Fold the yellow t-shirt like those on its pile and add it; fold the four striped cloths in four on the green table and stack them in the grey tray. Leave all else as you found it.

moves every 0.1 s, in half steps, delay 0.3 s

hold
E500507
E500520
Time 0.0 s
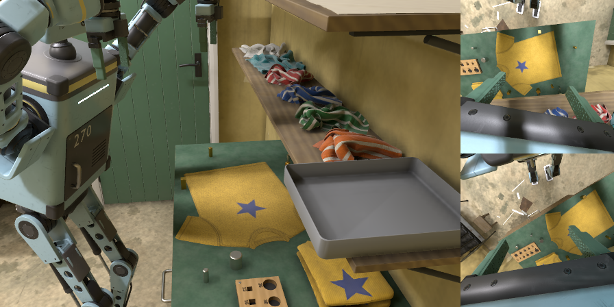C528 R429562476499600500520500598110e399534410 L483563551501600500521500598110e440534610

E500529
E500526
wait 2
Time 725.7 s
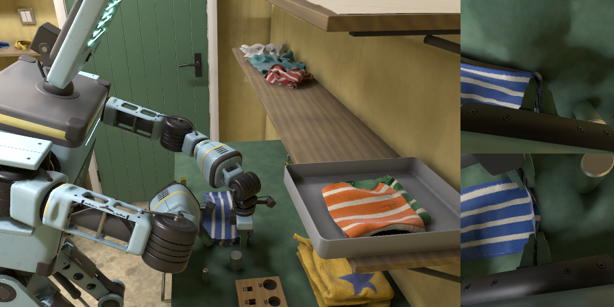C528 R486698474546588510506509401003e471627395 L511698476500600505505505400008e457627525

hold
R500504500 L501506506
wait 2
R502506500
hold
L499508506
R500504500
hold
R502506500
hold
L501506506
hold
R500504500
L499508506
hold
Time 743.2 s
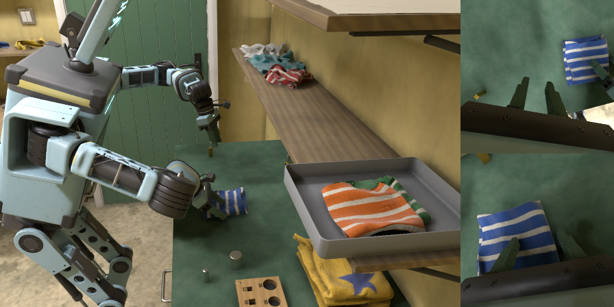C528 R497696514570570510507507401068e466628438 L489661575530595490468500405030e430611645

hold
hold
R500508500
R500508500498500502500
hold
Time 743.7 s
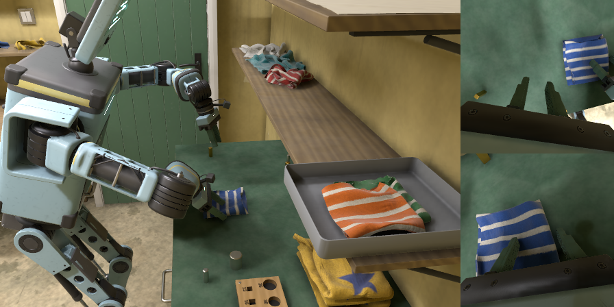C528 R497697514571570510507507400068e466628439 L488661575530595490468500405030e430611645

R500506500498500502500
R500506500498500502500
hold
R500506500500500500500
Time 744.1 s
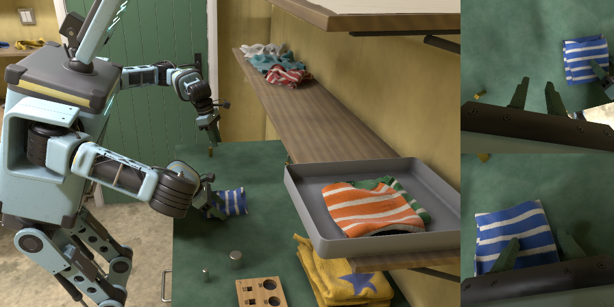C528 R497697514571570508507505400068e466628439 L488661575530595490468500405030e430611645

hold
hold
hold
R500506500502500502495
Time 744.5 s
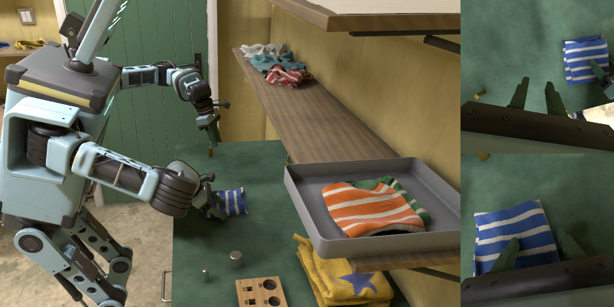C528 R497697514571570507507503400068e466628440 L488661575530595490468500405030e430611645

R500506502
R500506504502500502490
R499506510
R501506510502498500494
R501506510
R501506508502500502494
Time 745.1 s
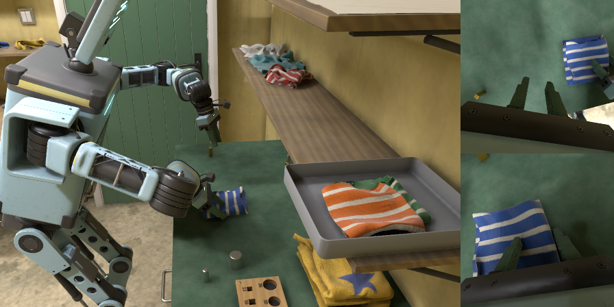C528 R497697514571570507507504400059e466628440 L488661575530595490468500405030e430611645

R499506508
R499506506502500500496
R499504508
R501506506502498502494
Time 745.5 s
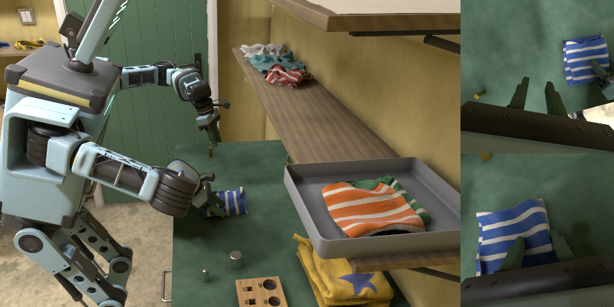C528 R496697516571570508507504400047e466629441 L488661575530595490468500405030e430611645

R501506508
R499506506502500500496
R499506508
R499506506502500502495
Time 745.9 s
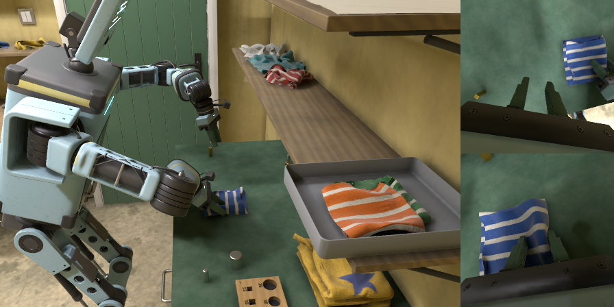C528 R496697517571570509507505400037e466629442 L488661575530595490468500405030e430611645

R499506508
R500506504502500502495
R499506506
R500506504500500500495
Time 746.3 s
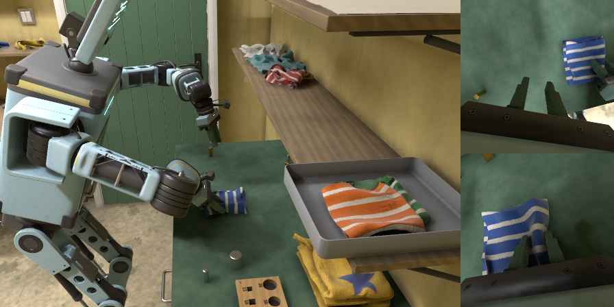C528 R496697518571570510507507400028e466630442 L488661575530595490468500405030e430611645

R499506506
R499506506500500502494
R499506508
R499506508500498502493
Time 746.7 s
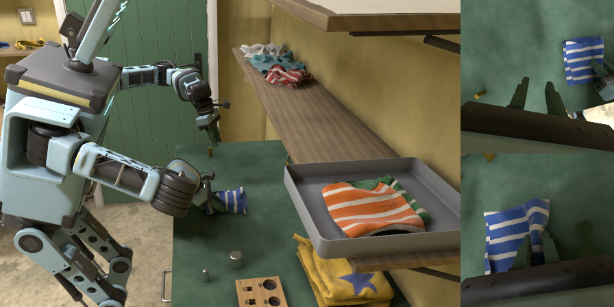C528 R496697519571570510507508401019e466630443 L488661575530595490468500405030e430611645

R499506506500498500493
hold
R500506500500500502495
hold
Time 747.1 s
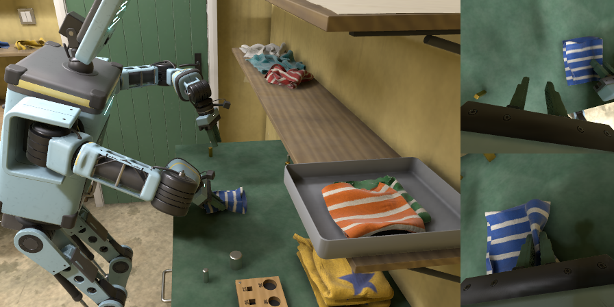C528 R496697521571570511507508401006e466630444 L488661575530595490468500405030e430611645

hold
hold
hold
R500502500
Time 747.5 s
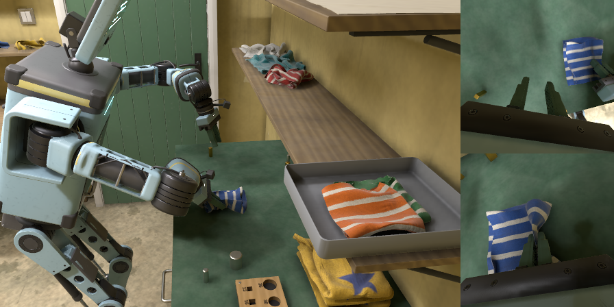C528 R496697521571570511507508401004e466630444 L488661575530595490468500405030e430611645

R500502498
R500500498
R500498498
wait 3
R500496500
R500490500
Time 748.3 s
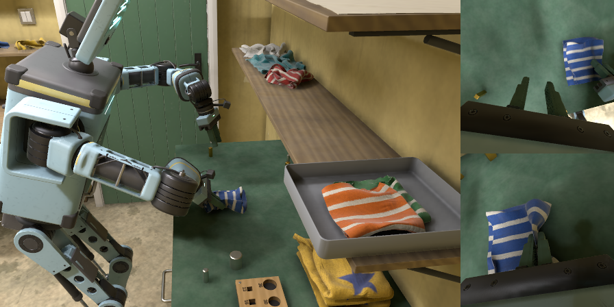C528 R496697521570570511507508401004e466630443 L489661575530595490468500405030e430611645

R500486502
R500482502
R500478504
R500474504502500500500
R499474506
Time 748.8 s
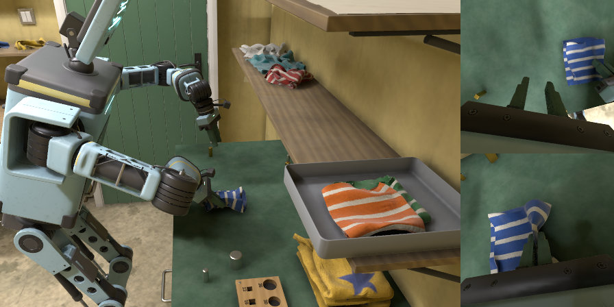C528 R496695521570570510507508401004e467629443 L489661575530595490468500405030e430611645

R499472506
R499472508
R499474508e507480507
R499474508
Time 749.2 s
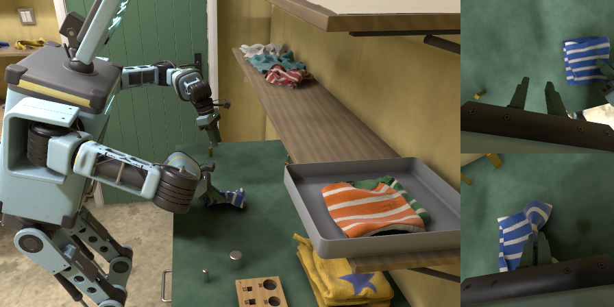C528 R496689522570570511507509401004e467627443 L489661575530595490468500405030e430611645

R499474508498500500500
R499474510
R499474512
R499478510
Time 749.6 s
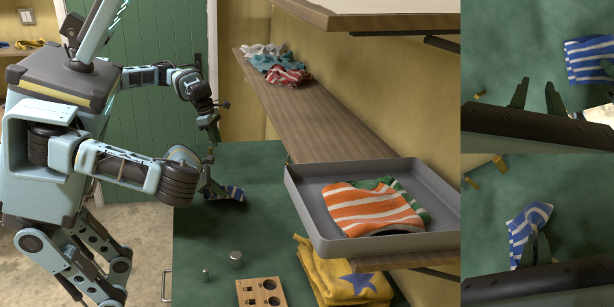C528 R496683523570570511507509401004e469623444 L489661575530595490468500405030e430611645

R499482508
R497486506498500500500
R498492504
R500496502
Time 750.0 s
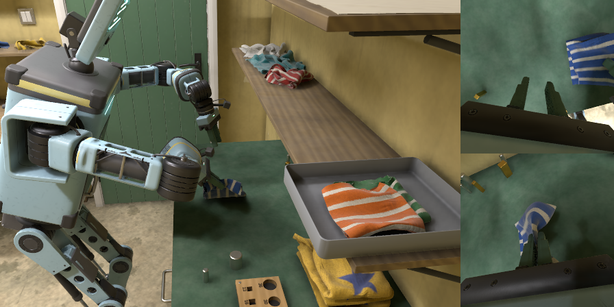C528 R496678525570571511507508401004e469621446 L489661575530595490468500405030e430611645

hold
hold
hold
R500496500
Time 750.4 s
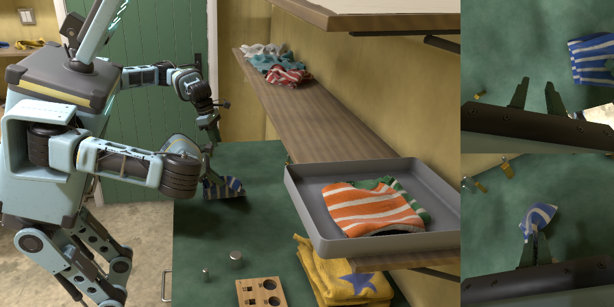C528 R495676526570571510507507400004e470620447 L489661575530595490468500405030e430611645

R500492500
R500486502
R500482502
R500478502498498500500
R500474502
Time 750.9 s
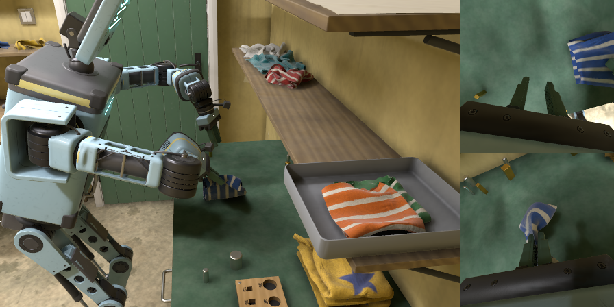C528 R495675526570571510507507400004e470619447 L489661575530595490468500405030e430611645

R500472502e504478502
R498472502498500500500
R498472502
R500472502
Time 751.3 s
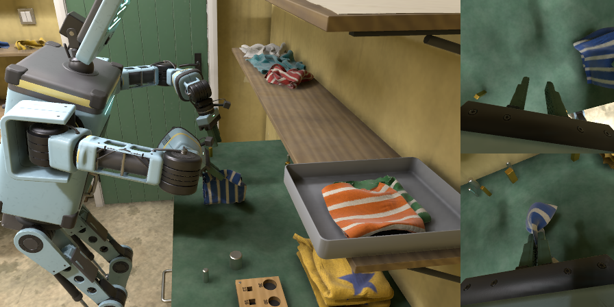C528 R495669527570571510508506401004e470617447 L489661575530595490468500405030e430611645

R500472502498498500500
R500474502
R500476502
R500480502
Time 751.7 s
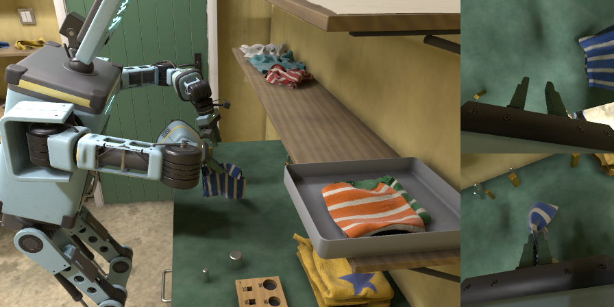C528 R495663527570571510508505400004e471612447 L489661575530595490468500405030e430611645

R500484502498500500500
R500490502
R500494500
hold
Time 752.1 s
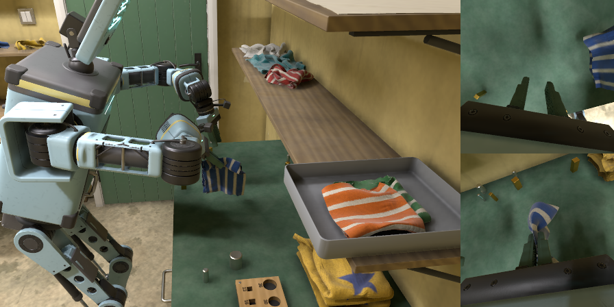C528 R495658528570571509509504401004e471610448 L489661575530595490468500405030e430611645

hold
hold
hold
hold
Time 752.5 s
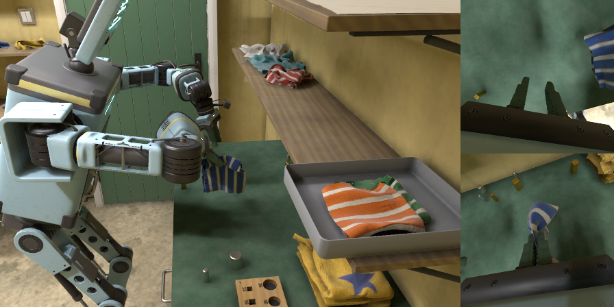C528 R495657528570571509509504400004e471609448 L489661575530595490468500405030e430611645

hold
hold
hold
hold
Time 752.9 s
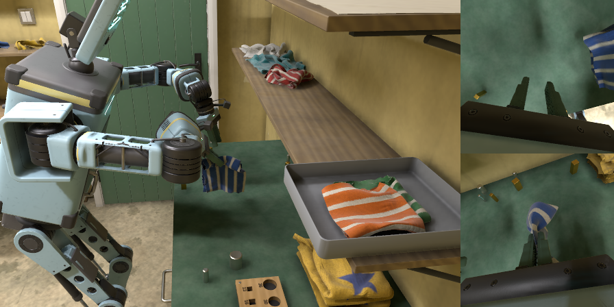C528 R495657528570571509509504400004e471609448 L489661575530595490468500405030e430611645

hold
hold
hold
hold
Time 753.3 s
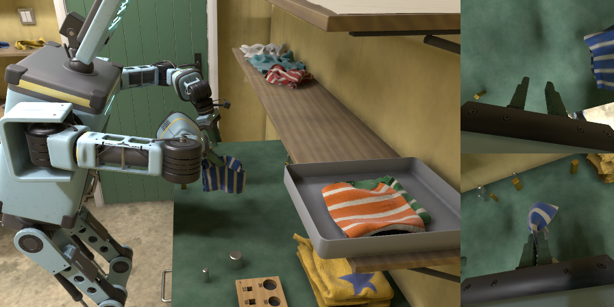C528 R495657528570571509509504400004e471609448 L489661575530595490468500405030e430611645

hold
hold
hold
hold
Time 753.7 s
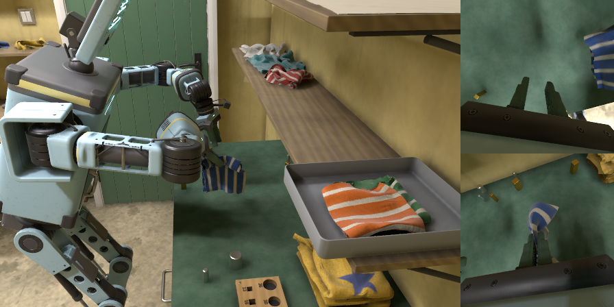C528 R495657528570571509509504400004e471609448 L489661575530595490468500405030e430611645

hold
hold
R500492498 L498494504
R498482496 L495486506500500498500
R497472492500500498500e501476492 L495474507498502496500
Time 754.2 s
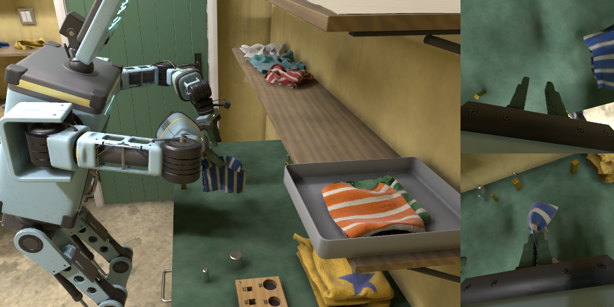C528 R495657528570571509509504400004e471609448 L489661575530595490468500405030e430611645

R497464488498498498500 L493468511498504496500
R498452486 L492460515498504496500
R498444486498498498500 L492452515496504496500
R498442482 L490450513497504494500
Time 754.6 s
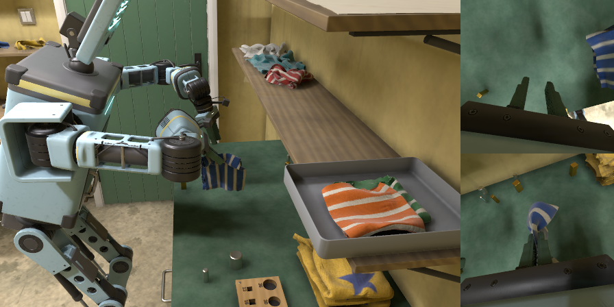C528 R494654527571570509509504400004e471606447 L488658576531595490467500406030e429610646

R498442482498500498500 L490452513499504494500
R498442484498500498500 L493450511499504494500
R500442484 L493452509497504494500
R500442484498500498500e492462483 L495452509497502492500
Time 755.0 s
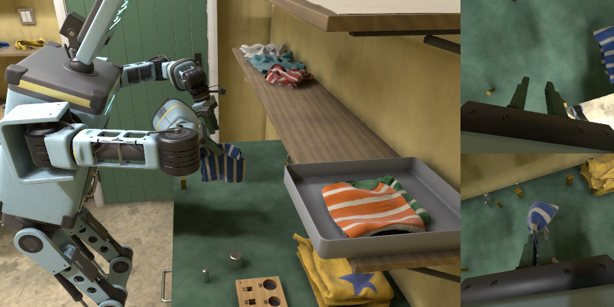C528 R494642523571569509511502401004e471600443 L486648579534593487464500407030e424607650

R500440482e490458481 L495452509497500492500
R500440482 L493450507497502494500
R498444482500500498500 L493452507497502494500
R500442482 L497450508495502491500
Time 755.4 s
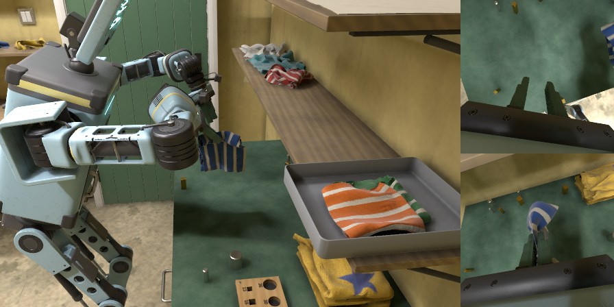C528 R493629520572569509511501401004e469592439 L484637581539591484462500408030e420603653

R500440484498500498500 L497452508497502492500
R500440484 L497452506497502492500e487480507
R502442484498502498500 L499452506497500494500e489478505
R502442484 L499454506497500494500
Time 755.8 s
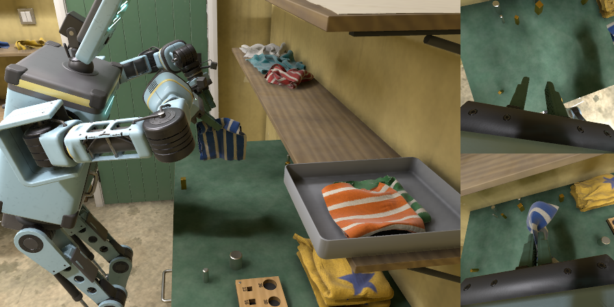C528 R493616516573568509511501401004e467585435 L483626583544588481461500408030e417600655

R502440484500500498500 L502452504
R502442484500500498500 L502454504498500496500
R502440484500500496500 L502454504498500496500
R500442484e479462488 L501454506498500496500
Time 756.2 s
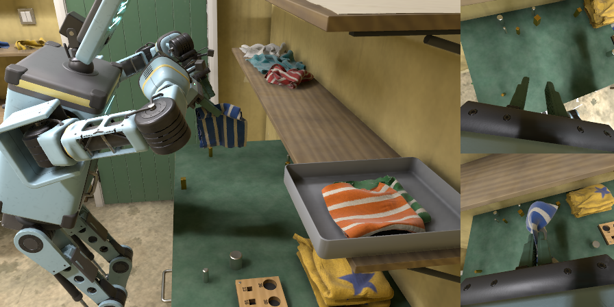C528 R493603512574567508510500401004e465579433 L482616585549585479460500408030e414596656

R500442484e472450483 L503454506498500496500
R502440486500500498500e474456483 L504454504498500496500
R502440484e479466492 L504454502498500496500
R502442484 L506456503498500496500
